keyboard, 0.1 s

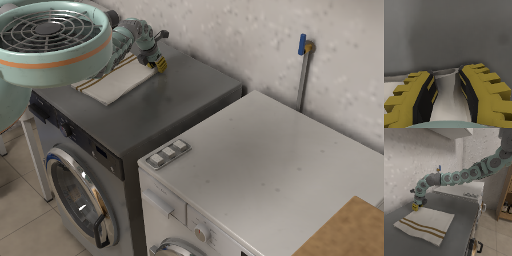R -143 939 1591, 22 92 33, 79 3 -62, 26. Camera 958, -1 62 79, 100 1 0

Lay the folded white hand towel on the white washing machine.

> a1 w1 x10
